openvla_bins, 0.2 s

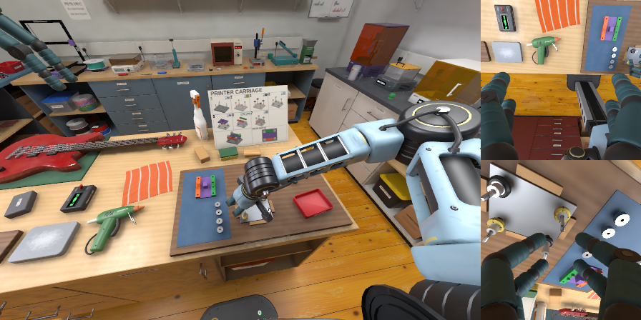R 7 147 543, -18 50 85, -81 42 -42, 33, tips 19 -24 131, 19 24 131, -19 24 131, -19 -24 131. L -372 -132 267, 0 71 71, 98 -12 12, 112, tips 19 66 131, 19 -66 131, -19 -66 131, -19 66 131. Base. Head -10 45. Camera 1448, 0 -70 -71

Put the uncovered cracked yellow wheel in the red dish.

128 142 142 128 128 128 76 128 128 128 128 128 128 128 129 128 128 128 128 128 128 128 128 128 128 255 128 128 128 128 128 128 128 128 128 128 128 128 128 128 128 128 128
